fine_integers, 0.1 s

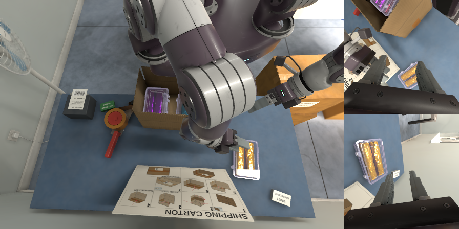R 390 39 223, 34 78 -52, 6 53 84, 36. L 278 105 305, -4 -50 -87, -25 84 -48, 65. Base. Camera 428 -214 825, -34 6 -94, 23 97 -2
38970,3854,22306,3225,25012,13631,3565,27825,10546,30467,3499,-29211,7739,6520,0,0,0

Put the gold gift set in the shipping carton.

37752,5672,19325,4455,25623,14282,3565,27782,10593,30465,3496,-29192,7754,6520,12,5,0
